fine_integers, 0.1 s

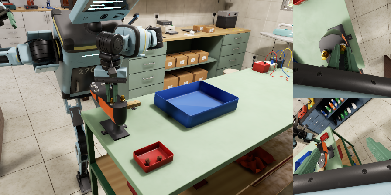R 202 -403 1181, 86 8 -51, -16 -90 -40, 110. L 541 -93 975, 1 0 -100, -55 -84 0, 13. Base. Camera 1220 -382 1354, -75 49 -45, 53 85 4
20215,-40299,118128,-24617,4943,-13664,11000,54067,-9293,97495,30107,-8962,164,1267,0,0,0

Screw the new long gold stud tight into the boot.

20191,-40307,118129,-24615,4944,-13667,11000,53977,-9323,97398,29348,-11376,88,0,-6,-8,-2
